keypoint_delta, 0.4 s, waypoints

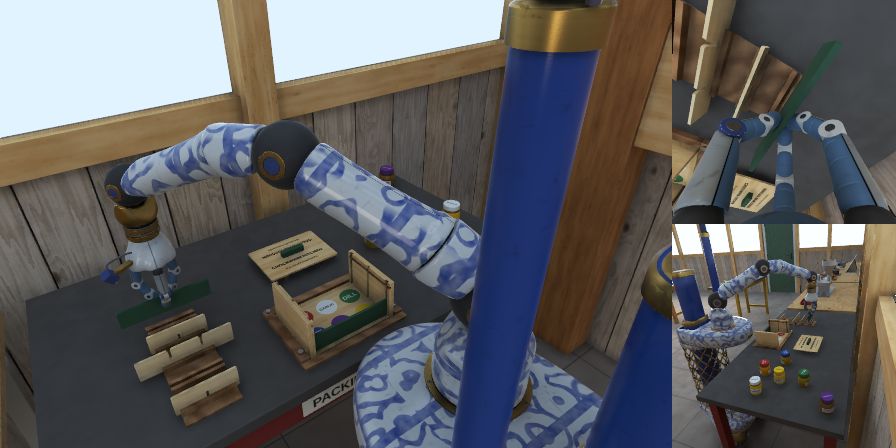R -373 579 699, 0 100 0, -55 0 84, 2, tips 0 -12 146, 6 5 144, -6 5 144. Base. Camera 660, -2 52 86, 100 5 0

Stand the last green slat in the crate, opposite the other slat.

R541438509497500504502500497t500515492i493489493m506489494 B500500500
